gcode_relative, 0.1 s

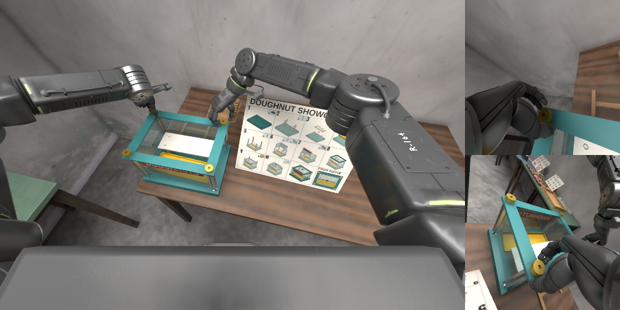R 548 32 207, 0 0 -100, -39 92 0, 35, tips 12 16 105, 20 63 105, 5 63 105, -8 34 55, -18 33 50. L 602 294 207, 0 0 -100, -83 -56 0, 35, tips 12 -16 104, 20 -63 105, 5 -63 105, -9 -34 55, -18 -33 49. Base. Head 0 58. Camera 125 0 667, 52 0 -85, 0 -100 0

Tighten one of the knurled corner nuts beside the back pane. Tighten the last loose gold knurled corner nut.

T1 G91 G1 X-0.2 Y0.6 Z0.1 A0.0 B0.0 C0.0 S35.2
T2 G91 G1 X-0.3 Y0.6 Z0.0 A0.0 B0.0 C0.0 S34.4
